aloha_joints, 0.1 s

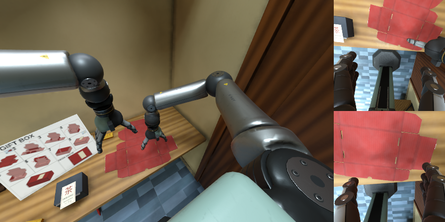R joints 93 37 -111 104 -69 -6 -114, 521 -193 929, 7 0 -100, 0 -100 0, 126, tips 0 -75 145, 23 74 147, 0 74 147, -23 74 147. L joints 123 7 -109 97 -71 30 -90, 486 -22 1141, 0 0 -100, 0 -100 0, 126, tips 0 76 145, 23 -74 147, 0 -74 147, -23 -74 147. Torso joints 814. Base. Camera 130 -49 1548, 64 -39 -66, -52 -86 0
[2.140, 0.118, -1.904, 1.701, -1.238, 0.524, -1.565, 1.00, 0.000, 0.076, 0.145, 0.023, -0.074, 0.147, 0.000, -0.074, 0.147, -0.023, -0.074, 0.147, 1.625, 0.652, -1.930, 1.810, -1.211, -0.106, -1.997, 1.00, 0.000, -0.075, 0.145, 0.023, 0.074, 0.147, 0.000, 0.074, 0.147, -0.023, 0.074, 0.147, 0.814, 0.000, 0.000, 0.000]

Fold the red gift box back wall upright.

[2.140, 0.125, -1.903, 1.709, -1.237, 0.522, -1.564, 1.00, 0.000, 0.076, 0.145, 0.023, -0.074, 0.147, 0.000, -0.074, 0.147, -0.023, -0.074, 0.147, 1.626, 0.648, -1.930, 1.812, -1.213, -0.108, -1.992, 1.00, 0.000, -0.075, 0.145, 0.023, 0.074, 0.147, 0.000, 0.074, 0.147, -0.023, 0.074, 0.147, 0.814, 0.003, -0.012, 0.005]
